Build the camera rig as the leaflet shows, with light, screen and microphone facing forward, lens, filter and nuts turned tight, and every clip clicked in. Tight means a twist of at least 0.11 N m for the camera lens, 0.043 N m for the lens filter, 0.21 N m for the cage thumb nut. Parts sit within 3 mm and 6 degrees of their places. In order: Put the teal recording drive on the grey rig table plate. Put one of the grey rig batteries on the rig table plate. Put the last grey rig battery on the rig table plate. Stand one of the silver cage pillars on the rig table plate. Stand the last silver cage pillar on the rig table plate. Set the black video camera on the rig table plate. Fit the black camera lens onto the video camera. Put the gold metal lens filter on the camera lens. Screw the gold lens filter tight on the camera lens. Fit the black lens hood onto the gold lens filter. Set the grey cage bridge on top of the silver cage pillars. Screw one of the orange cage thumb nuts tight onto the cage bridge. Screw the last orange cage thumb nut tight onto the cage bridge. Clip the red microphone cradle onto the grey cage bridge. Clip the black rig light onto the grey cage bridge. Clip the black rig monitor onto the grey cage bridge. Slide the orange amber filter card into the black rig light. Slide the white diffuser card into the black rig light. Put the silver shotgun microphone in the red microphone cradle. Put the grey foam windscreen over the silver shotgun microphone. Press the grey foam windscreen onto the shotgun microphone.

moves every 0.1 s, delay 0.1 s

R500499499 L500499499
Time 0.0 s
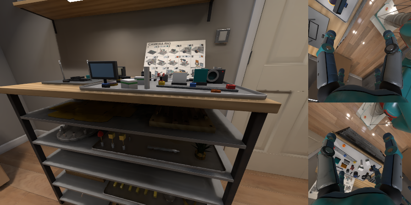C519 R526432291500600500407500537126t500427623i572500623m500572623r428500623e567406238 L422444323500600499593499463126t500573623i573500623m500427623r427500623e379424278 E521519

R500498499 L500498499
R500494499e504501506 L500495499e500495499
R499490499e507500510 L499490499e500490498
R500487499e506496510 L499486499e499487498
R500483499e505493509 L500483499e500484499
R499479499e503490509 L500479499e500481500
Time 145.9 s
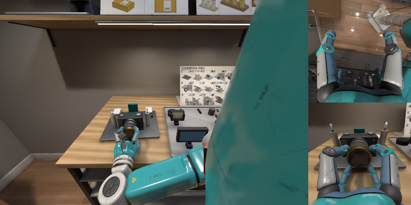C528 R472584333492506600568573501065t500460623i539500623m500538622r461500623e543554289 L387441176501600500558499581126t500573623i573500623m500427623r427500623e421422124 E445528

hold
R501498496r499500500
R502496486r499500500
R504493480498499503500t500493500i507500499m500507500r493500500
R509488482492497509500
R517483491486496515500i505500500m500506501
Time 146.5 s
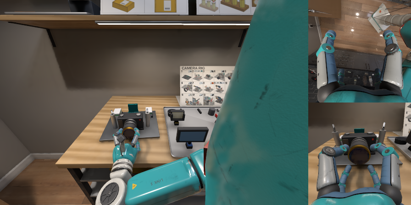C528 R473582327491508599566576500072t500457623i543500623m500542623r457500623e548554286 L387441176501600500558499581126t500573623i573500623m500427623r427500623e421422124 E445528

R524478502481497517500
R530474512478498517500
R534473520476499517500
R535474525476500515500
R535476528476502512500
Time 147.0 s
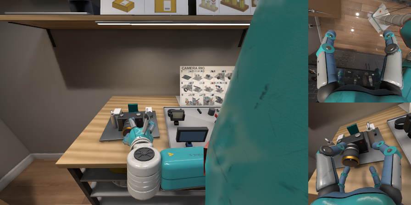C528 R488571332479541589540586469080t500453623i546500623m500547623r454500623e574551290 L387441176501600500558499581126t500573623i573500623m500427623r427500623e421422124 E445528

R533480529477504510500
R530484529478505507500
R529487531478506506500
R529490532478508505500
R529493533478511504500
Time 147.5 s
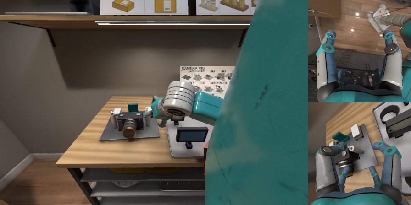C528 R505563348477571567523570433080t500453623i546500623m500547623r454500623e587543299 L387441176501600500558499581126t500573623i573500623m500427623r427500623e421422124 E445528

R528496537477513503500
R528500540476516502500e491495522
R529504542475520502500e483498523
R528508543474523502500e479497526
R525512542476526503500e476496528
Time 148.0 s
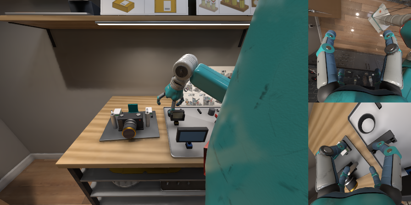C528 R521564368487593534494534406080t500453623i546500623m500547623r454500623e581540312 L387441176501600500558499581126t500573623i573500623m500427623r427500623e421422123 E445528

R521516538478528502500e475496526
R516521531480528502500e474496522
R511523524484526502500e476496517
R506523515489521501500
R503519507494513500500
